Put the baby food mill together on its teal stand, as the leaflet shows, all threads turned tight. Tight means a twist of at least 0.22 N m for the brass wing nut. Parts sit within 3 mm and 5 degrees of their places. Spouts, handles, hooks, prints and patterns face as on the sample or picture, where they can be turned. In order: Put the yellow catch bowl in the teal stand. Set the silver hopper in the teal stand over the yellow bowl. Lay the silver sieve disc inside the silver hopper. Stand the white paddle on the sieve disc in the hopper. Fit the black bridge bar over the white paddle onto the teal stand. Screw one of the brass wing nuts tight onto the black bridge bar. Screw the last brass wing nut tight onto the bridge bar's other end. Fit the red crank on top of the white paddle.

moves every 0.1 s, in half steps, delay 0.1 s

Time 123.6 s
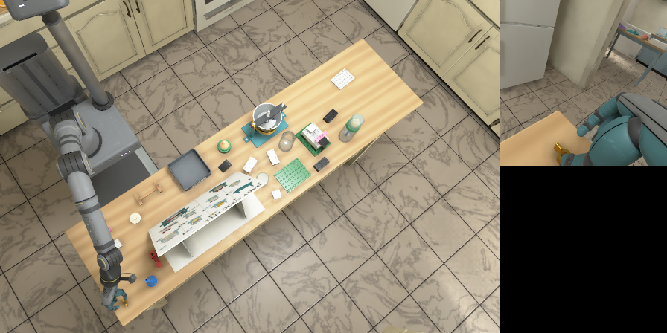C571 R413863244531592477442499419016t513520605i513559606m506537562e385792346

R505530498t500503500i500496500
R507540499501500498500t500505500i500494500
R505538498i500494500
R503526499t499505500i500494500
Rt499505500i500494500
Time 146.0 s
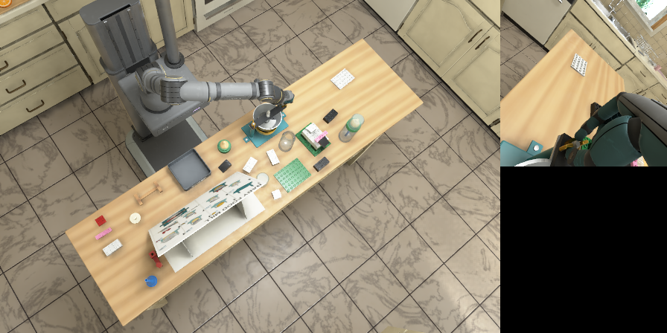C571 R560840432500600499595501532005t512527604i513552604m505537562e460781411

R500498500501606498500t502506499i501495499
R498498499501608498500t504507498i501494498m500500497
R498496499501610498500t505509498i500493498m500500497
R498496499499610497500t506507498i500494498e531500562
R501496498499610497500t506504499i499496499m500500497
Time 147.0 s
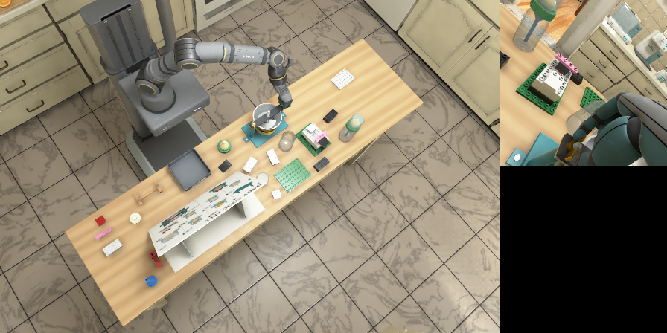C571 R560840432501600500539500408004t505527603i515551605m505537556e470774441

R494498499499558502500t508499501i498502500m500500503
R494498499499538502500
Rm500500502
hold
Rt510497502
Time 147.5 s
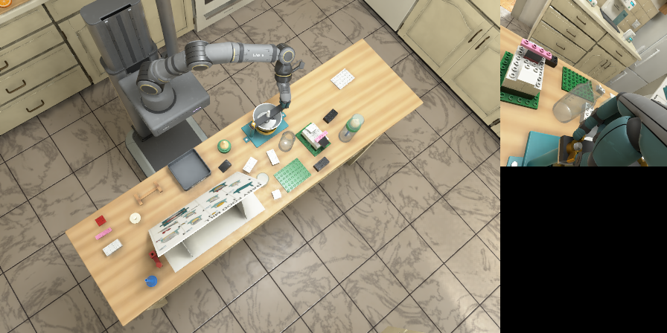C571 R561840432501600500508500400003t503529602i516551605m505537560e478781444

Rm500500501
hold
R496498498500500500500
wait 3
R498498499500500500500
hold
hold
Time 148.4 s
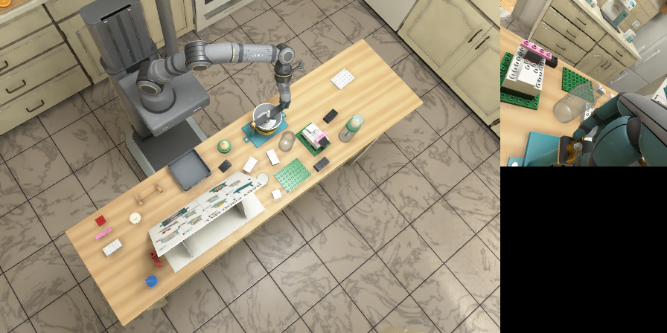C571 R561840432501600500509500400003t502528603i515551605m505537561e478781444

hold
R498498499500500500500
hold
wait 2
R496498500499496502500t509498501i499502500
R494496499498488504500t509497501i499504500
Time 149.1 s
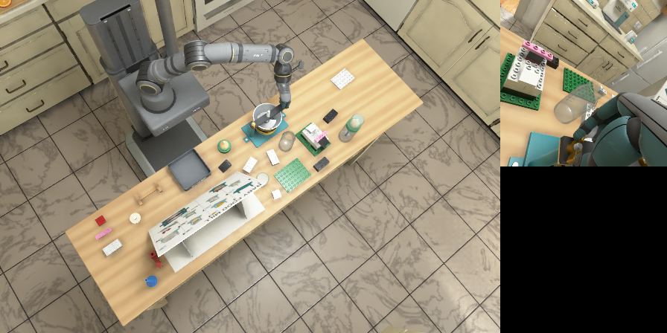C571 R561840432502600500510500401003t502528603i515551605m505537561e478781444

R494496499498474504500t509494502i499506501m500500501
R494492499499466502500t508492502i498507501
R494480499500462500500t508492502i497507501m500500501
R495466496501464498500t510493501i497508500
R501450478504468495500t510495501i498506500
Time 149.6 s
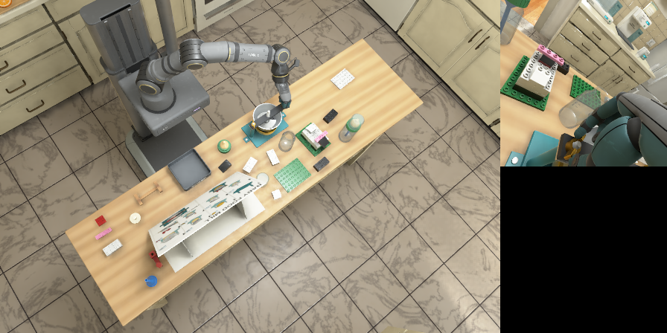C571 R560839432500600500528500404010t507523604i514555605m505537562e474777443

R508438458510472492500t508497501i498504500
R517436429519474487500t500497500i499503500
R524436408526474481500t497499500i500501500
R525440397529476480500
R524446399529478480500
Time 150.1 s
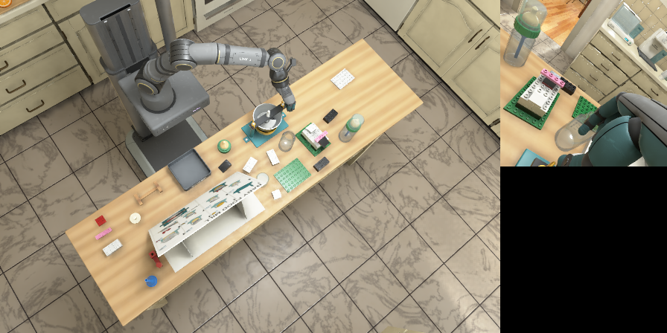C571 R562828423506599509548505412020t515517605i512562605m505537562e466772437

R520456417525484485500
R516468437518488489500
R508480462510492492500
hold
hold
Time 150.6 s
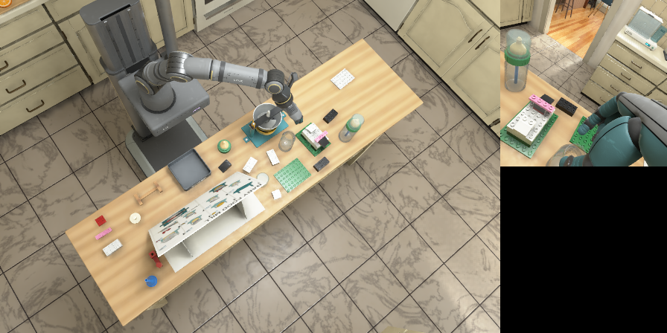C571 R567819408514595526559513420020t513517605i512562605m505537562e465774428

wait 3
R498500499
hold
hold
R498500499 B500498500
B500492500
B501483500
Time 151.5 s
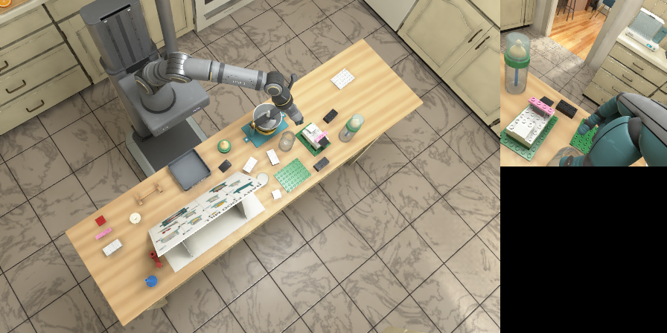C571 R567819407515595527560513421020t513517605i512562605m505537562e465774427

B501473500
B501465500
B501456500
B502449501
B502442501
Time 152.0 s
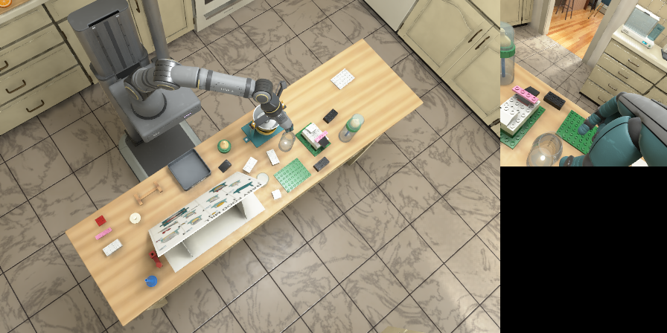C571 R556819399515595527560513421020t513517605i512562605m505537562e453774419

B502437500
B502432500
B502428500
B503426501
B503425501
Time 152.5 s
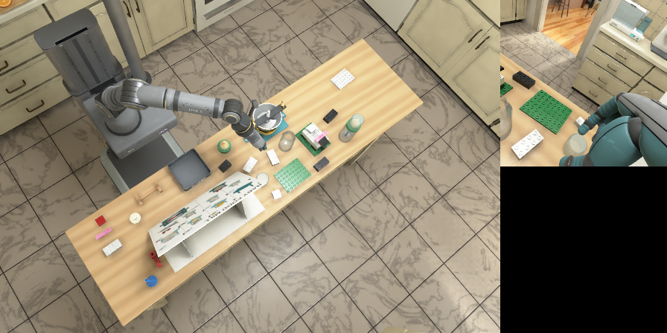C571 R530819379515595527560513421020t513517605i512562605m505537562e428774399

B503425501
B502425500
B502428500
B502432500
B502437500
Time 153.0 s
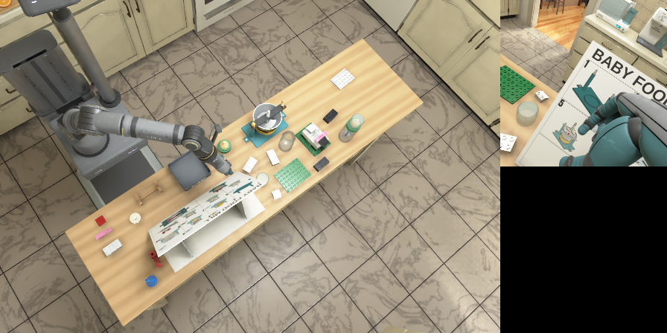C571 R501819356515595527560513421020t513517605i512562605m505537562e398774376

B502442501
B502449501
B502457500
B501465500
B501474500
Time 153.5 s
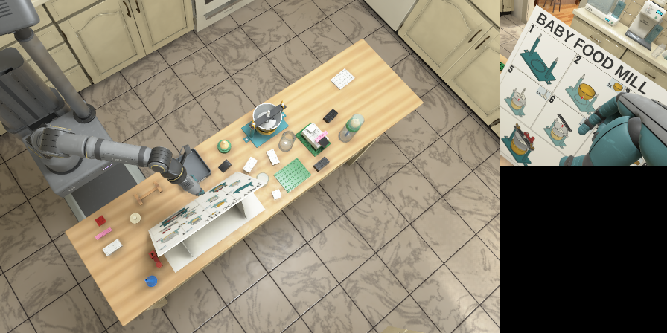C571 R478819338515595527560513421020t513517605i512562605m505537562e376774358

B500483500
B500492500
hold
hold
hold
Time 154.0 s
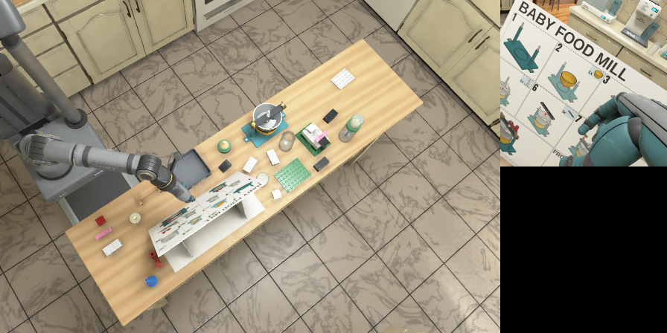C571 R472819334515595527560513421020t513517605i512562605m505537562e370774354

hold
R489498491498492499500
R479498484494482499500
R467496472490472498500
R459494466486464496500
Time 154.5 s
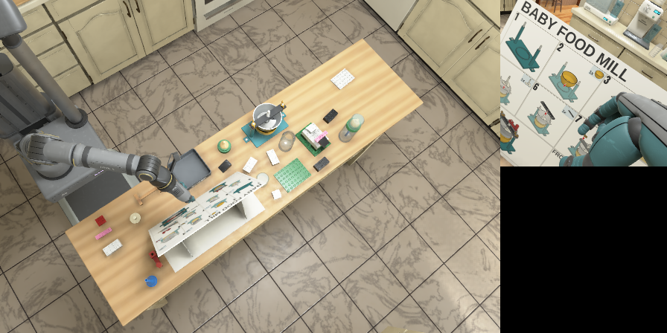C571 R471819333514595526563512423020t513517605i512562605m505537562e369774353

R454494461487460494500
R452496460485458493500
R450496460486456491500
R450496460486456491500
R451496458488456492500
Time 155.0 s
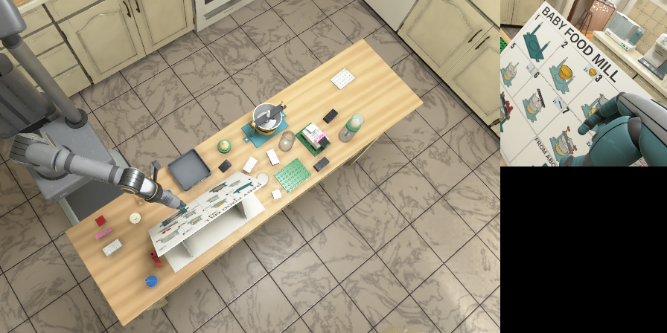C571 R462818326511597520582502443020t513517605i512562605m505537562e359770351

R451496458488456492500
R449498457489456491500
R449498457489456491500
R448498454490456489500
R450500455490456489500
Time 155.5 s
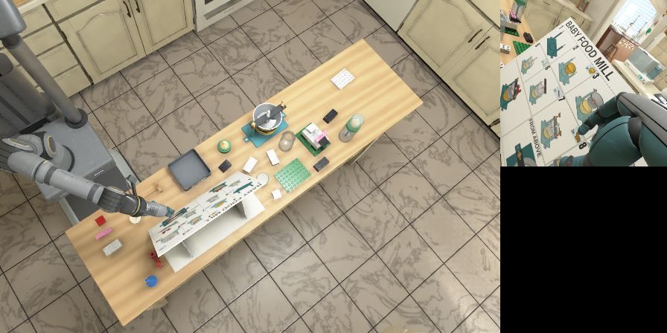C571 R452818317512598515596493472020t513517605i512562605m505537562e349769345

R449502452490456489500
R450502451492456488500
R449504448492456488500
R448506445492456488500e466552436
R447510443492454490500e476556438
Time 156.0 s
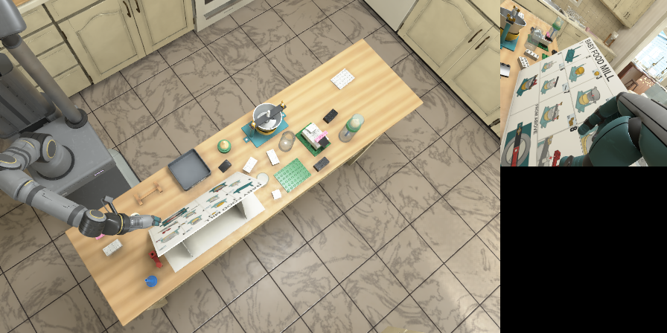C571 R442818307516598513599483504020t513517605i512562605m505537562e340775334

R449514439493454490500
R451518435495454491500
R451526429494456493500
R455540422491456496500
R460558420489458499500
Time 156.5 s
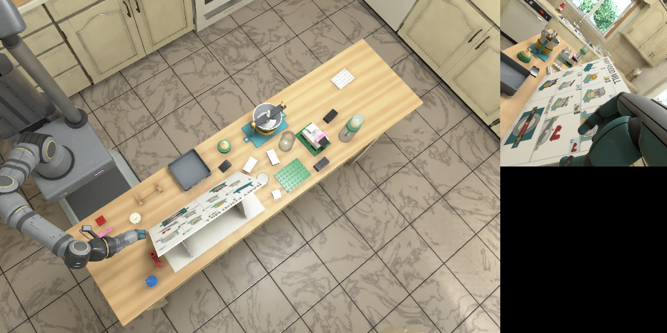C571 R431821294519597514590477536020t513517605i512562605m505537562e338787322

R476586434488464503500
R495610454489474506500
R515624478490486508500
R526628496491494509500
R532618508494498508500
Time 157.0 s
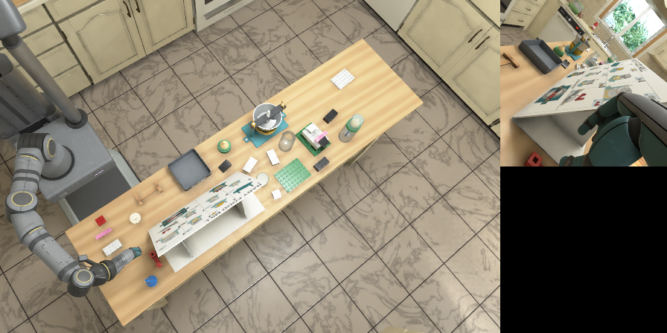C571 R427839282514598511579482558020t513517605i512562605m505537562e347802315

R533604515495500506500
R528580515
R522558515
R513534510
R506514505
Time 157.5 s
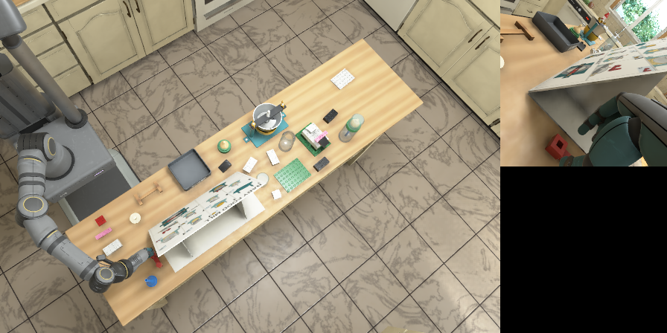C571 R433860284510599508580487559020t513517605i512562605m505537562e351808313

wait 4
R500498500
hold
hold
R506514505499500502500
R511530509t500504500i500496500
R515544511t500506500i500494500
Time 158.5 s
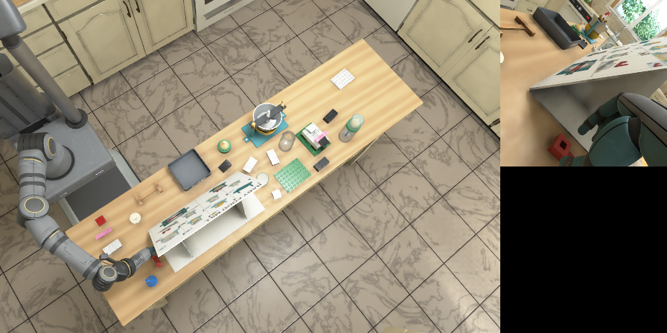C571 R434862285510599508580487559020t513517605i512562605m505537562e351809313

R512544508t500506500i500494500
R506530505t499505500i500494500
Rt500505500i501494500
Rt500501499i500498499
Rt501508497i501492497m500500499
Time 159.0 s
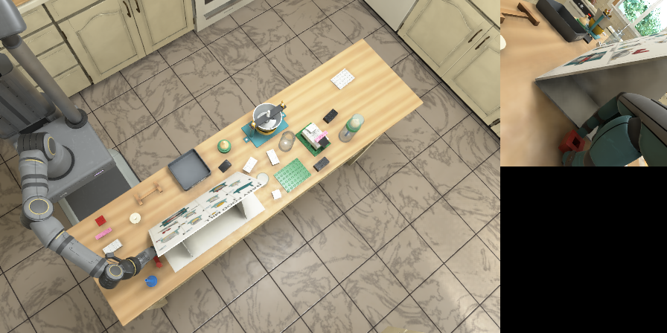C571 R437870286509599507580488559010t513523605i513555606m505537562e353812313

Rt501515495i502485495m500500497
Rt502519494i503482494
R495490497i503482494m500500497
R490472493m500500497
R479450488
